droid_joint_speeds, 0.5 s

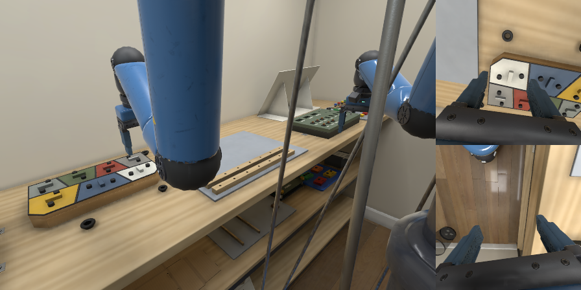R joints 20 9 103 0 -112 28, 456 -353 88, 0 0 -100, 74 67 0, 94. L joints 23 1 121 0 -112 7, 424 363 140, 16 7 -98, -50 87 -2, 70. Torso joints 778. Base. Camera -189 230 364, 92 -13 -38, -16 -98 -6

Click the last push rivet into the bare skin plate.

done
